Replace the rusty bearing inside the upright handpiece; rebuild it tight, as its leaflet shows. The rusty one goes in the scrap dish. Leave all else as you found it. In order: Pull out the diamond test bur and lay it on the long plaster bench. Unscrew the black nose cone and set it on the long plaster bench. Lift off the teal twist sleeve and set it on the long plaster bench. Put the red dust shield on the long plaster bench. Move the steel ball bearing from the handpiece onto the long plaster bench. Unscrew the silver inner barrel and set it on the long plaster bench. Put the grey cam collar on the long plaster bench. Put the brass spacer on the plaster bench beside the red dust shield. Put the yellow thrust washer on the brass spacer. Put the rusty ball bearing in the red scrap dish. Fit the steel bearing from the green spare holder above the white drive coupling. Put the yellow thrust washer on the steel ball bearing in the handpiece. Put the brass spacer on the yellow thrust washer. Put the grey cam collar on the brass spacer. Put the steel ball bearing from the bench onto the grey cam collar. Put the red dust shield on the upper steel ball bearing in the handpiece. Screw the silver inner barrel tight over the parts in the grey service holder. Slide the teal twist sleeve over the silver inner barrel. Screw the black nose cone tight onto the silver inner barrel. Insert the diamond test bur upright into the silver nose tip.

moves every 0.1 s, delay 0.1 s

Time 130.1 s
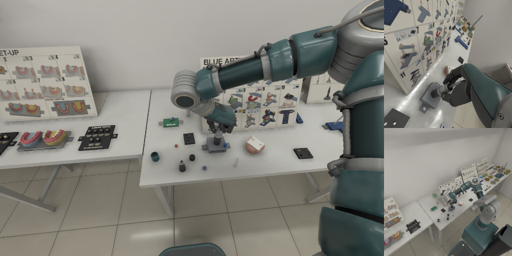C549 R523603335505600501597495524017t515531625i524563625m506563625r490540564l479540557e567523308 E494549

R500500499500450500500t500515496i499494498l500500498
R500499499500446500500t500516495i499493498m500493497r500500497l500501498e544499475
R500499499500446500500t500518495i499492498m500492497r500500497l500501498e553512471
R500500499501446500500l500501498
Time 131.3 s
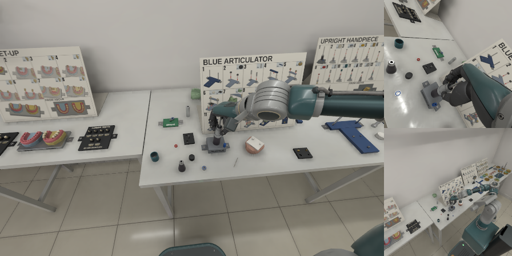C549 R523603335498600503434496575015t515532624i524562625m506563625r490542556l478542551e610533277 E494549

R500500500500469500500e504524503
R500500500501467500500
R500500500500464500500
R499500500500461500500
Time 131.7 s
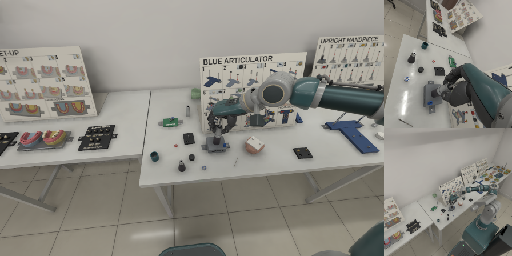C549 R523603335496600502407495537015t515532624i524562625m506562625r490542556l478542551e611541278 E494549

R499500500500456500500
R499500500500450500500e475505534
R498500500500446499500
R498500500500445499500e462501539
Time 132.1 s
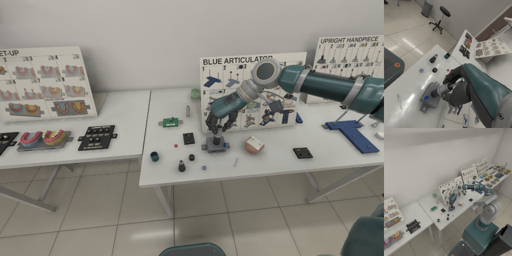C549 R523603335495600499404495474015t515532624i524562625m506563625r490542556l478542551e604545288 E494549

R498500499500445499500
R498500499500445499500e457501534
R498500499500445499500
R498500499500446498500t499516495m500492496r500501500e460498524
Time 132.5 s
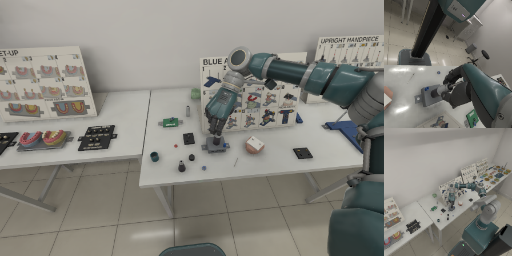C549 R523603335497600496461495408015t515531624i524562625m506562625r490542556l478542551e584545306 E494549

R498500498500452498500t499508498i499496499m500496498
R498499498500461498500t499500500i500501500m500501500r500499500e472488512
R499500498500482498500t500499500r500499500e484486505
R499500499501508498500t500499500i500502500m500502501
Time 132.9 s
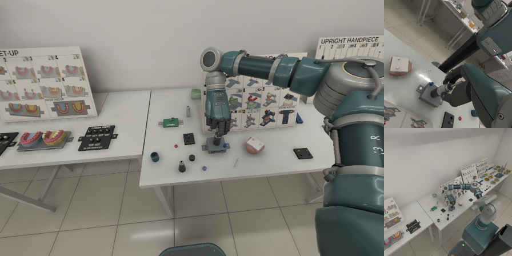C549 R523603335500600494518495402017t516530625i524562625m506562625r490542556l478542551e574543310 E494549

R501500499501531499500t499499499i500502500m500503500e516501493
R501499499500545499500t499498499i500503500m500504500
R501499499500552499500t500495500i500505500m500505500r500499502l500500502
R500500499500554500500t500496500i500503500r500499506l500499503
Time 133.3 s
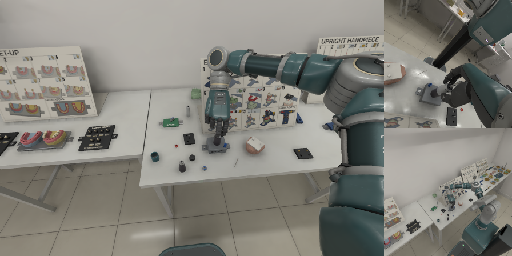C549 R523603335499600495483495402022t515528624i524565625m506565625r490541556l478542551e580542308 E494549

R500499498500554500500l501497504e542503469
R500499498501554500500i499501500l501498505
R500499498501555500500r500500502l500500503e539497461
R500499498501555500500r500500502l500500503
